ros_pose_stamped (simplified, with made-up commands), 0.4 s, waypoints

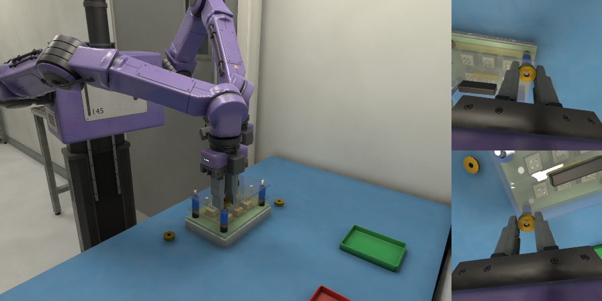R 594 33 114, 0 0 -100, -1 100 0, 26. L 479 173 113, 1 0 -100, -12 99 0, 26. Base. Camera 1050 -369 457, -70 62 -35, 66 75 1
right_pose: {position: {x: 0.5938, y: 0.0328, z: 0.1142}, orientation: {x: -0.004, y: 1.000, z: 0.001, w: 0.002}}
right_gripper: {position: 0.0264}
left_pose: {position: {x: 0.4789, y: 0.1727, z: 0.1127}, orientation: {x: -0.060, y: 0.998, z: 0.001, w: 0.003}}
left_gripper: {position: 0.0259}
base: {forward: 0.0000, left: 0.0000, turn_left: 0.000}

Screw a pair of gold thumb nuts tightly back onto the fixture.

right_pose: {position: {x: 0.5939, y: 0.0331, z: 0.1132}, orientation: {x: 0.502, y: 0.865, z: -0.001, w: 0.002}}
right_gripper: {position: 0.0000}
left_pose: {position: {x: 0.4783, y: 0.1720, z: 0.1114}, orientation: {x: 0.453, y: 0.892, z: 0.001, w: 0.003}}
left_gripper: {position: 0.0000}
